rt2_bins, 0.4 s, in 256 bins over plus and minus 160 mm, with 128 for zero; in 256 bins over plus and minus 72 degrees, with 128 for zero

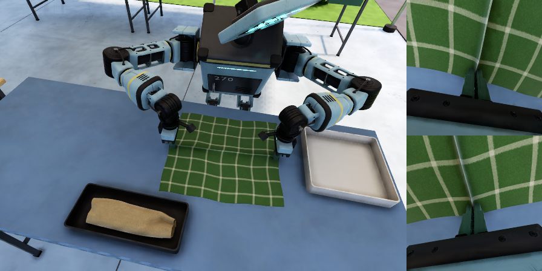R 512 -224 14, 0 1 -100, 100 0 0, 3. L 508 188 14, 1 -1 -100, -100 -1 -1, 2. Base. Camera 1068 -49 750, -65 -6 -76, -13 99 3

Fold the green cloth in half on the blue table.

0 111 129 187 128 127 128 255 113 126 187 128 127 128 255 128 128 128
